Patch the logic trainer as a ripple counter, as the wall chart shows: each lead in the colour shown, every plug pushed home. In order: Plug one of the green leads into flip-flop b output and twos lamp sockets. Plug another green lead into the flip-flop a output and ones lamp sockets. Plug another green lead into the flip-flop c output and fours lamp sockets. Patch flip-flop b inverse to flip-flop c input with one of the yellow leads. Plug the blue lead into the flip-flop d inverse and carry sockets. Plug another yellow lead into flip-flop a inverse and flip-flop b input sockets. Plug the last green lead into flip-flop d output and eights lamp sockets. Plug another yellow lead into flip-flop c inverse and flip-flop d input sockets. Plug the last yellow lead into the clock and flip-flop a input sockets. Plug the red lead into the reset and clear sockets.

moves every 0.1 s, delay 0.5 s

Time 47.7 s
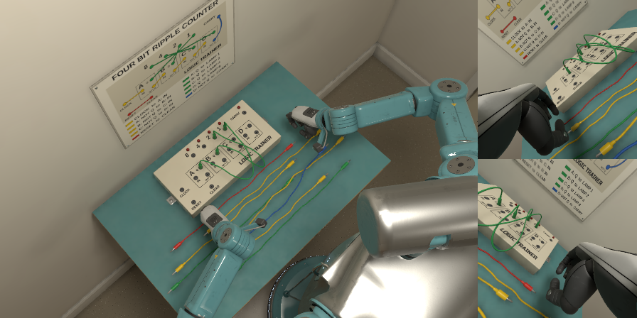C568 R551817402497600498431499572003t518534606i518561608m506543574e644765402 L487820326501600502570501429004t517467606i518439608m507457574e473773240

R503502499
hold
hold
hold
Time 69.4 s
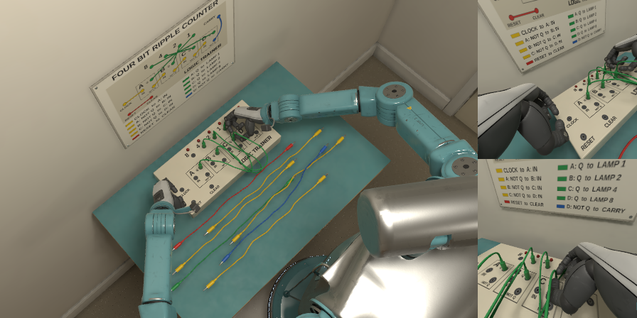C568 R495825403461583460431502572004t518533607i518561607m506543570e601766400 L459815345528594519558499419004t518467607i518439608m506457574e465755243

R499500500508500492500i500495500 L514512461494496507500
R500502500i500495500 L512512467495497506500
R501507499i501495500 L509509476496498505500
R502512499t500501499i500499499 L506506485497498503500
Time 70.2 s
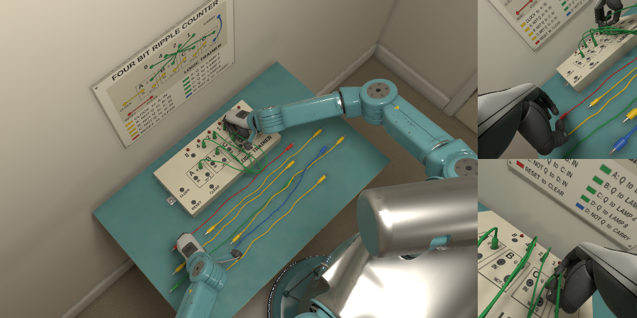C568 R495825404487598488431500572000t518533607i519553608m506543574e590761398 L471821310503600503569500428004t518467607i518439608m506457574e470752222

R502512496t501504499i501493497m500500497
hold
Rt501505498i502492496m500500497
hold
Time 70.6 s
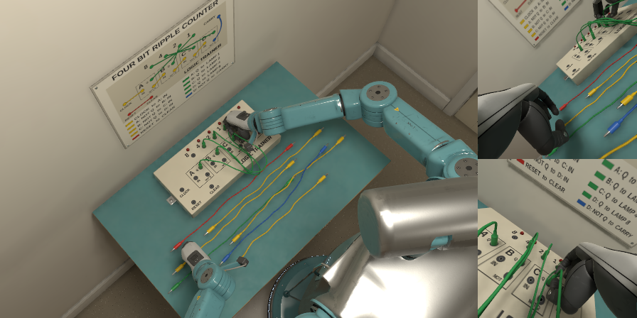C568 R496828404486598489431499572000t518534606i519555608m506543573e590762397 L473822306500600500570500429004t518467607i518439608m506457574e471752220

Rt501506497i502491495m500500497
hold
Rt501507497i501490495m500501498 L499501500
L498501500
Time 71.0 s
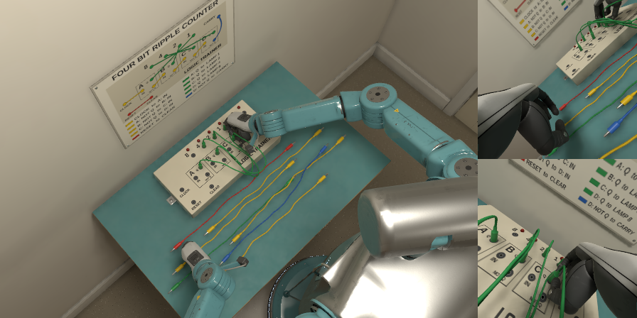C568 R496830404486598490431497572000t517535606i519555609m507543569e591764397 L473822306500600500570500429004t518467607i518439608m506457574e470752220

Rt501508496i501489494m500501498
hold
hold
hold
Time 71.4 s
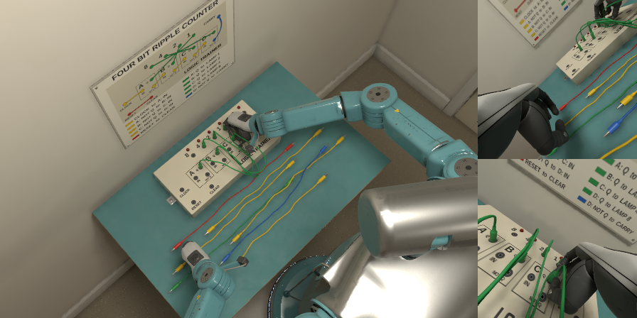C568 R496830405485598490431497573000t517535606i520555609m507543566e591764397 L473822306500600500570500429004t518467607i518439608m506457574e470752220

L500500500
hold
hold
hold
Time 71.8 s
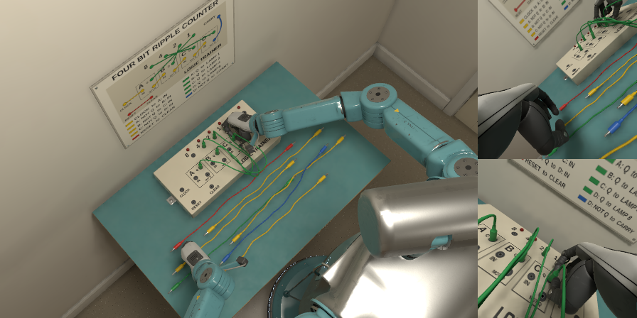C568 R496831405486598489431498573000t517535606i523555609m507545564e591764397 L473822306500600500570500429004t518467607i518439608m506457574e471752220

hold
hold
hold
R501504495m500500499
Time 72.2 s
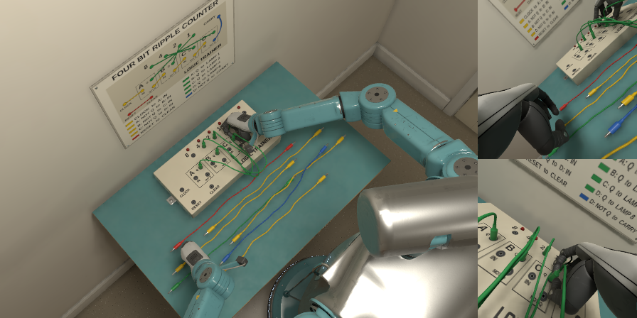C568 R496831405487598489431499572000t516535606i524555609m507545564e590764397 L473822306500600500570500429004t518467607i518439608m506457574e470752220

R501502495t502505498i496493496m500500502
R501498495t502500500i495502498m500499507
R501493495t502497501i495506499
R499490496499500499500t502496501i497505498m499500507
R497489497498499498500i498503498m499500508
R497493498
Ri499501499m500501505
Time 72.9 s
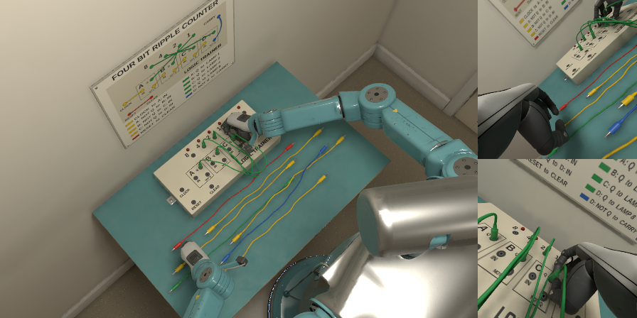C568 R496831404487598488431499572000t516536606i522556609m507544564e590764397 L473822306500600500570500429004t518467607i518439608m506457574e470752220

Ri499500499
hold
Ri499498499
R500500500m499502501
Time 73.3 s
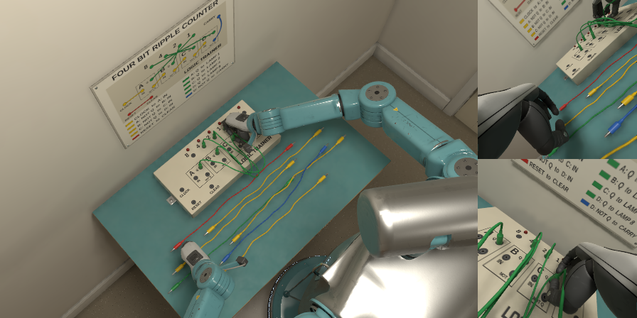C568 R496828402489599487430502571005t518532606i518563608m506543574e590762397 L473822306500600500570500429004t518467607i518439608m506457574e471752220

Rm499502500
Ri500497500
Ri500499500m500501499
Rt500502499i500498499m500500499
R500499501t500501500i500499500
Rt500502499i500497499m500500499
Rt500505498i501494498m500500497
R500497503t500508496i501492496m500500497
R500495505501501500500t500498501i500501501m500500502
R500496504501501501500i499502502
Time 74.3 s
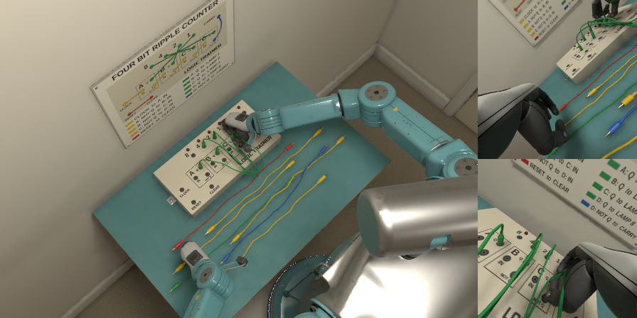C568 R496827402489599486430502571006t518533606i518563607m506544574e589762397 L473822306500600500570500429004t518467607i518439608m506457574e470752220

Ri499501502
R500500500t500501500i500496499m500501500
R500501500t499501500i500497500m500501501
R500501500501500501500t500504500i500499500
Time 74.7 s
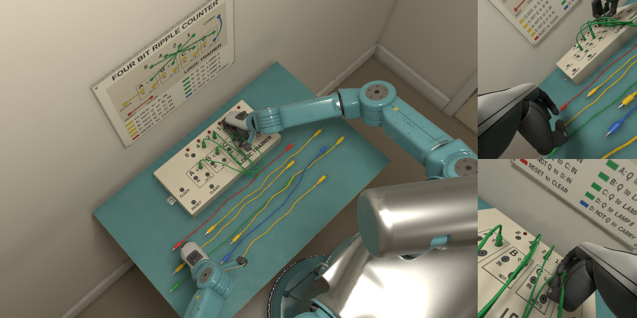C568 R496827403489599487430502571000t518538604i519559606m506543570e589762397 L473822306500600500570500429004t518467607i518439608m506457574e470752220

R500501500
Rt500503500i500500499
R500501500500501500500
R501504500t500497500i500498499
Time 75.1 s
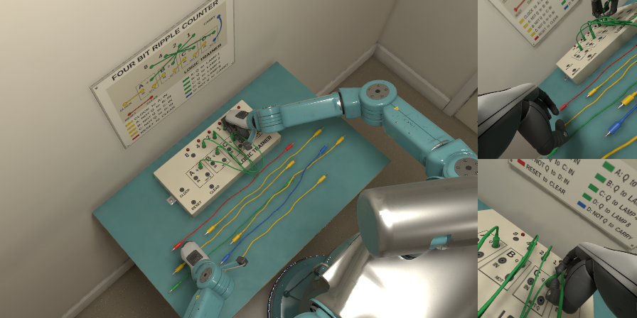C568 R496826404489599487430501572003t518534606i518561608m507543573e590761398 L473822306500600500570500429004t518467607i518439608m506457574e470752220

R501508499t500500498i500495498m499501499e499501500
R501512499t500504497i501492497m500500497
R501512499t501507496i502491496m500500497
R502512498t500505498i501493497m500500497
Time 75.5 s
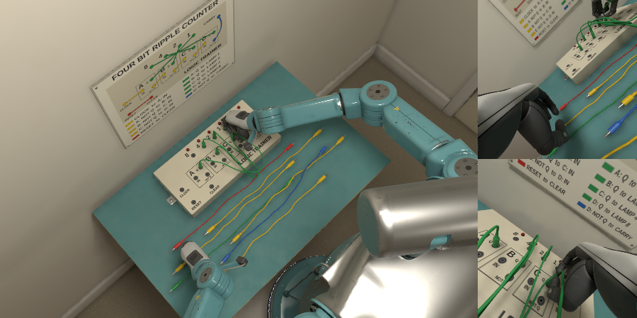C568 R495826404488599488430500572001t518537606i518562608m507543573e590762398 L473822306500600500570500429004t518467607i518439608m506457574e470752220

R502513498t501505498m500500497
Ri501493497m500500497
R502511499t501506498m500500497
Rm499500497
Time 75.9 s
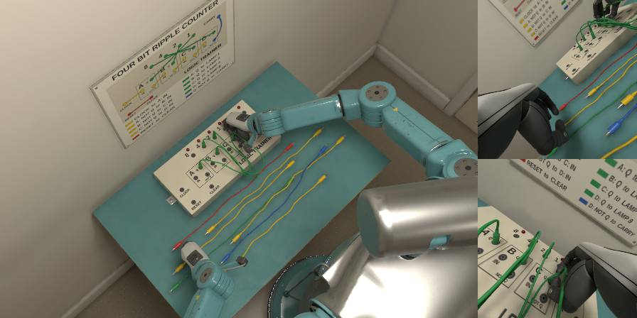C568 R496829404487598489431499572000t518537604i518559607m507543571e590762397 L473822306500600500570500429004t518467607i518439608m506457574e470753220

hold
R501509499m500500498
R501504500499500499500t501504499i501495499m500500501
R500498500500500500500t500499501i500500501m500500506
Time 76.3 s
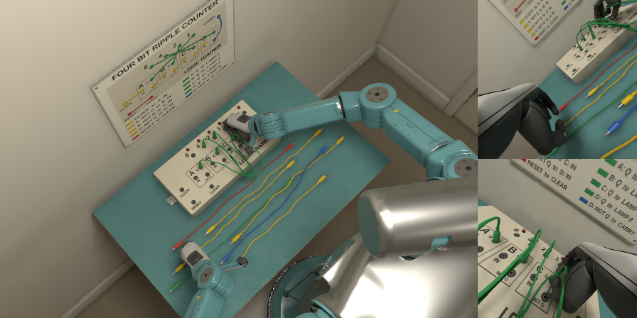C568 R496830404485598490431498572000t518537604i519559606m507543567e590764397 L473822306500600500570500429004t518467607i518439608m506457574e470753220

R500493500t500496501i499502501m500499507
R500490500t500495502i499503501m500500507
R500489501t500496501m499502506
R500490501t500498501i500502500m499502505
R500494500m499502504
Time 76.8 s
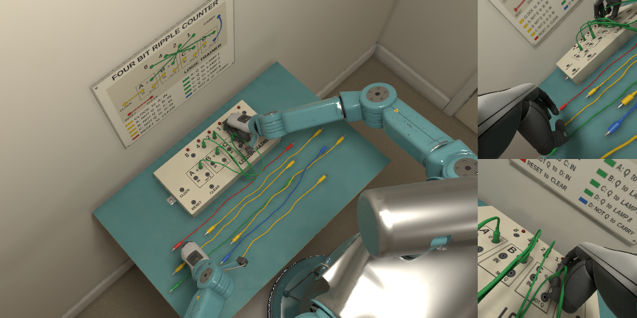C568 R496830404485598490431497572000t518537605i519559607m507543566e591764397 L473822306500600500570500429004t518467607i518439608m506457574e470753220

hold
Rt500501500i499500500m500501501
Ri499499500
Rm500501500
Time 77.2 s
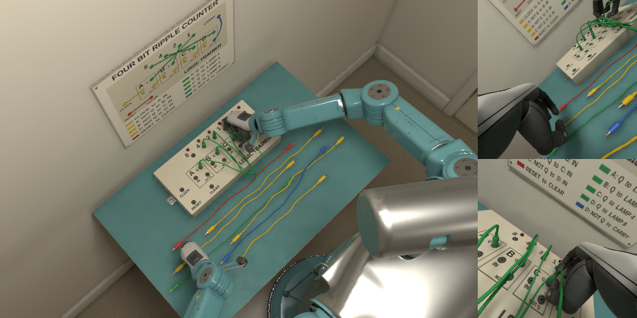C568 R496826404485598490431497572005t518532607i518562608m506543574e591762398 L473822306500600500570500429004t518467607i518439608m506457574e470753220

Rm500500499
R500499500
R498498500i500499500
R497498501500500499500m501500499
hold
R499499500499500499500t500502500i500497500m500500499
R500501500t500504500i501495500
R500502500i501495500
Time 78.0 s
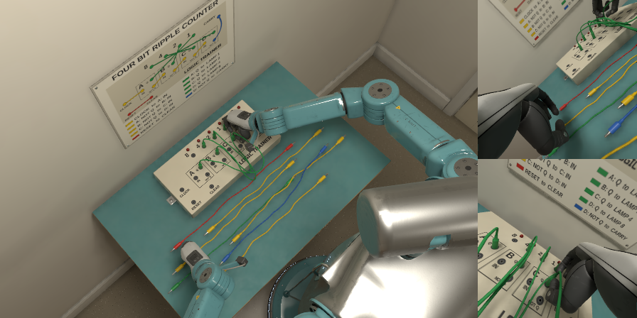C568 R496825404485598490431497572005t518533607i518562608m506544576e591762399 L473822306500600500570500429004t518467607i518439608m506457574e470753220

Ri501495500
R500501500500500499500t500502500i500495500
Ri500495499
R500502501t500502500i501495499
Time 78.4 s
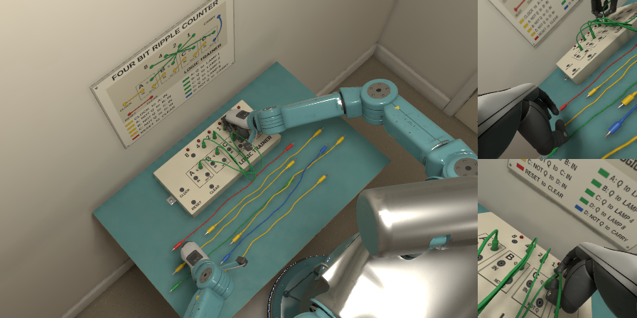C568 R495824404487598489431499572004t518533607i518561608m507544574e590761398 L473822306500600500570500429004t518467607i518439608m506457574e470753220

R501508500t500501499i500500499
R502514499t500503498i501496498
R502519498t500504498i500495498m500500498e499505497
R502518498i501494497m500500497
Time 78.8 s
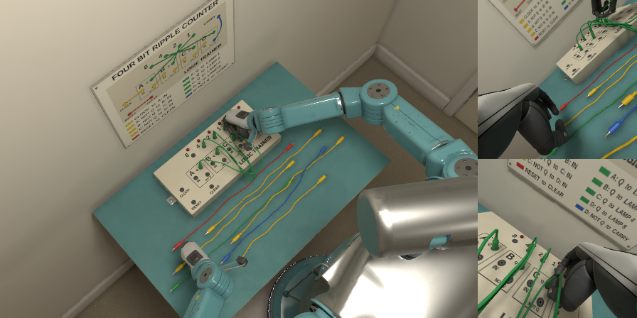C568 R495825404487599489431499572000t518537607i519554609m506544574e590761398 L473822306500600500570500429004t518467607i518439608m506457574e470753220

R503518497t501505498i501494498m500500497
R503521497t501506498i501493498m500500497
hold
Rt501508499m500500497
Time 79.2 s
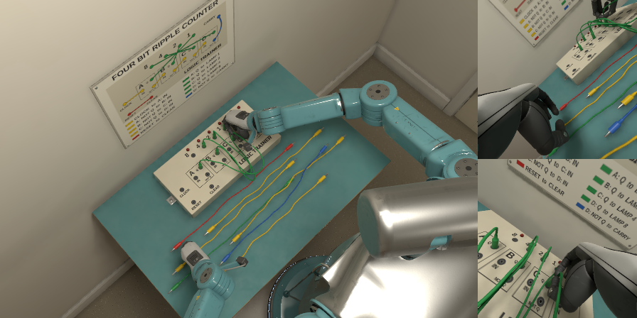C568 R496826404487599489431499572000t518537606i519554608m506544574e590762398 L473822306500600500570500429004t518467607i518439608m506457574e470753220

Ri501492498m500500497
hold
R503518497t501509498m500500498
R502510499499500499500t501506499i501495499m500500501 L499500502
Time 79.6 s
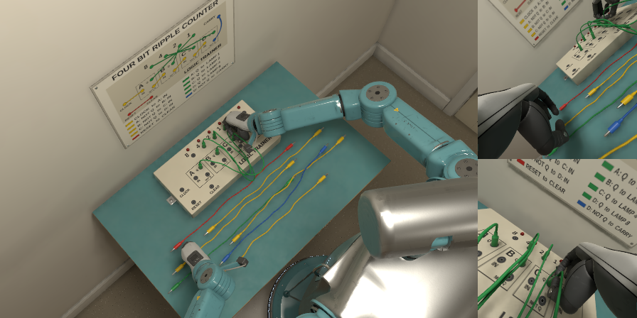C568 R495828404486598489431498573000t518536604i519554606m506544570e590762397 L473822306500600500570500429004t518467607i518439608m506457574e470753220

R500501500500500500500t500501501i499502501m500500505 L500500502500499500500
R500499500t500497502i499507502 L500499501
R500496501t500496502i499508502
R502486503i499506501m500500503
R505476504501500499500i500502500m500500504
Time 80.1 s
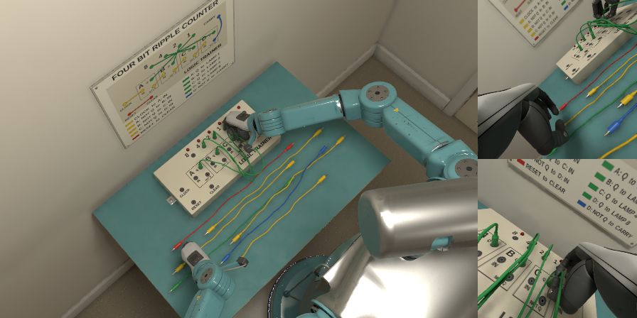C568 R495828404486598489431498572000t518536604i519554606m506544566e590762397 L473822306500600500570500429004t518467607i518439608m506457574e470753220

R515470504
R526471499501500498500e523482515
R536482491502500497500e528486514
R543494482502500496500e531494511
